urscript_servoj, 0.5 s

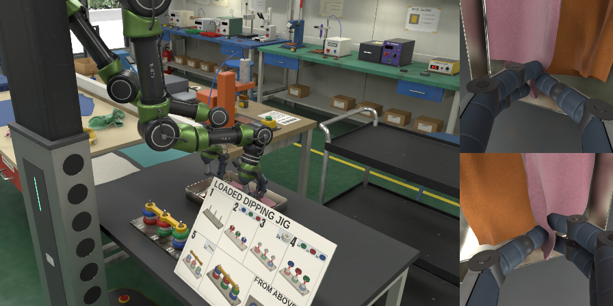R joints 22 -3 89 -7 -107 -17, 409 -358 77, 29 -3 -96, 95 -9 29, 0, tips 0 3 143, 12 17 146, -12 17 146. L joints -48 24 54 15 -95 42, 429 -162 84, 30 -3 -95, -95 9 -30, 0, tips 0 8 145, 12 -3 148, -12 -13 145. Torso joints 790. Base. Camera -626 -1132 814, 69 60 -41, 66 -75 2
servoj([0.3895, -0.0523, 1.5459, -0.1206, -1.8746, -0.3050]) # right
rq_move(255) # right
set_thumb([0.000, 0.003, 0.143]) # right
set_index([0.012, 0.017, 0.146]) # right
set_middle([-0.012, 0.017, 0.146]) # right
servoj([-0.8310, 0.4242, 0.9397, 0.2632, -1.6563, 0.7244]) # left
rq_move(255) # left
set_thumb([0.000, 0.008, 0.145]) # left
set_index([0.012, -0.003, 0.148]) # left
set_middle([-0.012, -0.013, 0.145]) # left
set_torso([0.790])
set_base([0.000, 0.000, 0.0000])

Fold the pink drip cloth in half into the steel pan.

servoj([0.3953, -0.0618, 1.5324, -0.1262, -1.8735, -0.3109]) # right
set_thumb([0.000, 0.006, 0.142]) # right
set_index([0.012, 0.014, 0.145]) # right
set_middle([-0.012, 0.012, 0.144]) # right
servoj([-0.8393, 0.4245, 0.9087, 0.2779, -1.6467, 0.7279]) # left
set_thumb([0.000, 0.000, 0.142]) # left
set_index([0.012, 0.005, 0.144]) # left
